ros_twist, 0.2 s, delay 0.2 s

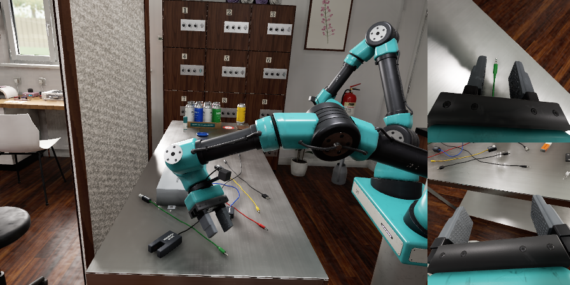R 382 -357 162, 80 46 -38, 50 -87 1, 94. L 691 403 61, -54 57 -62, 72 69 1, 38. Camera 639 1025 479, 11 -95 -30, -99 -13 4

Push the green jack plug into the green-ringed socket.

right_twist: {linear: {x: 0.000, y: 0.000, z: 0.000}, angular: {x: 0.00, y: 0.00, z: 0.00}}
right_gripper: {position: 0.094}
left_twist: {linear: {x: 0.000, y: 0.000, z: 0.000}, angular: {x: 0.00, y: 0.00, z: 0.00}}
left_gripper: {position: 0.038}
